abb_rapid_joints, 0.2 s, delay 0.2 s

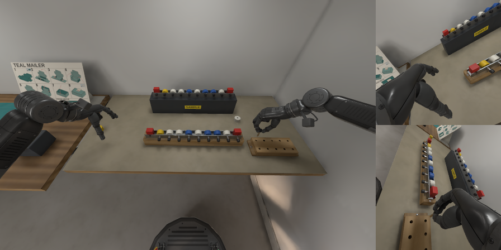R joints 97 67 -107 87 123 -52 -55, 493 -339 121, 0 0 -100, 49 87 0, 6, tips 15 38 124, 24 58 125, 6 59 124, -10 41 58, -22 41 53. L joints 32 64 -17 113 65 -74 33, 471 332 173, 0 -21 -98, -100 2 0, 96, tips 15 13 123, 24 -106 124, 6 -106 126, -10 -40 66, -21 -39 60. Torso joints 296. Base. Head 0 45. Camera 92 0 586, 68 0 -73, 0 -100 0
T_ROB_R: MoveAbsJ [96.6,66.8,-106.6,86.7,122.8,-52.0,-54.8], vmax, fine, tool0;
T_ROB_R: g_MoveTo 5.8;
T_ROB_R: Set_thumb [15.1,37.6,123.6];
T_ROB_R: Set_index [23.8,58.1,125.2];
T_ROB_R: Set_middle [6.0,58.8,124.4];
T_ROB_R: Set_ring [-9.9,41.0,57.7];
T_ROB_R: Set_little [-21.6,40.8,52.5];
T_ROB_L: MoveAbsJ [31.7,63.7,-17.0,112.7,64.5,-74.1,32.6], vmax, fine, tool0;
T_ROB_L: g_MoveTo 96.0;
T_ROB_L: Set_thumb [15.2,12.6,122.9];
T_ROB_L: Set_index [23.7,-106.2,124.1];
T_ROB_L: Set_middle [6.3,-106.2,125.6];
T_ROB_L: Set_ring [-10.2,-40.0,66.0];
T_ROB_L: Set_little [-21.1,-39.4,59.7];
Set_torso [295.7];
Set_base [0.0,0.0,0.0];
Set_head [-0.1,44.9];

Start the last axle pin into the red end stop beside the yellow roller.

T_ROB_R: MoveAbsJ [102.4,67.8,-108.8,110.6,97.2,-40.9,-34.6], vmax, fine, tool0;
T_ROB_R: g_MoveTo 0.0;
T_ROB_R: Set_thumb [17.0,54.0,117.4];
T_ROB_R: Set_index [22.2,50.0,122.1];
T_ROB_R: Set_middle [5.7,50.9,120.8];
T_ROB_R: Set_ring [-9.9,41.4,56.5];
T_ROB_R: Set_little [-21.3,41.1,52.0];
T_ROB_L: MoveAbsJ [31.7,63.7,-16.9,112.7,64.6,-74.1,32.6], vmax, fine, tool0;
T_ROB_L: Set_thumb [15.1,12.0,123.4];
T_ROB_L: Set_index [23.8,-106.2,124.1];
T_ROB_L: Set_middle [6.2,-106.4,125.5];
T_ROB_L: Set_ring [-10.2,-39.9,65.9];
T_ROB_L: Set_little [-20.8,-39.4,59.8];
Set_base [0.0,0.1,0.0];
